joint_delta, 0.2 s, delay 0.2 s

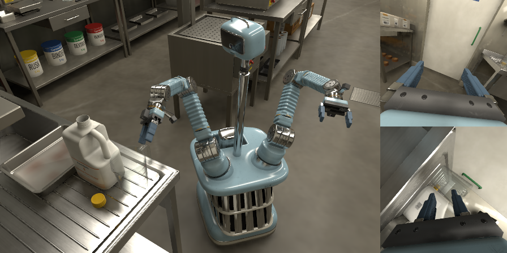R joints 10 -51 -10 111 -25 42 39, 245 -502 991, 83 -42 -38, 56 54 63, 39. L joints -19 -52 -15 128 26 34 129, 319 265 979, 86 -51 -7, -50 -86 10, 94. Torso joints 253. Camera 1083 -486 1704, -77 15 -63, 22 97 -4

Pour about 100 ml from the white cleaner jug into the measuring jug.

R526538486500326330398500
